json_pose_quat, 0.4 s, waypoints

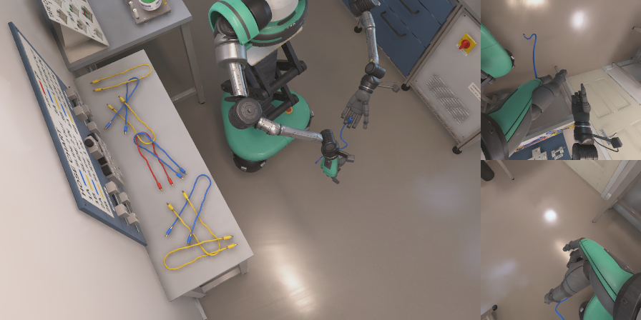R 607 -110 777, 29 64 -71, 28 -77 -58, 71, tips 15 -12 123, 16 106 123, 6 44 75, -10 40 66, -21 39 60. L 503 20 870, 37 -92 7, -3 7 100, 0, tips 64 -96 80, 23 -81 105, 4 -84 111, -13 -78 106, -32 -69 92. Base. Camera 751 -737 2209, -29 22 -93, 64 77 -2
{"right": {"position": [0.607, -0.110, 0.777], "rotation": [0.332, -0.921, -0.084, -0.187], "gripper": 0.071, "thumb": [0.015, -0.012, 0.123], "index": [0.016, 0.106, 0.123], "middle": [0.006, 0.044, 0.075], "ring": [-0.010, 0.040, 0.066], "little": [-0.021, 0.039, 0.060]}, "left": {"position": [0.503, 0.020, 0.870], "rotation": [0.719, 0.668, 0.130, 0.140], "gripper": 0.000, "thumb": [0.064, -0.096, 0.080], "index": [0.023, -0.081, 0.105], "middle": [0.004, -0.084, 0.111], "ring": [-0.013, -0.078, 0.106], "little": [-0.032, -0.069, 0.092]}, "base": [0.000, 0.000, 0.000]}

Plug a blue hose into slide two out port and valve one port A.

{"right": {"position": [0.608, -0.110, 0.776], "rotation": [0.328, -0.922, -0.084, -0.189], "gripper": 0.072, "index": [0.015, 0.105, 0.123]}, "left": {"position": [0.504, 0.020, 0.870], "rotation": [0.719, 0.668, 0.132, 0.139], "thumb": [0.065, -0.096, 0.079], "middle": [0.004, -0.084, 0.110], "ring": [-0.012, -0.078, 0.107]}, "base": [-0.001, 0.000, 0.000]}
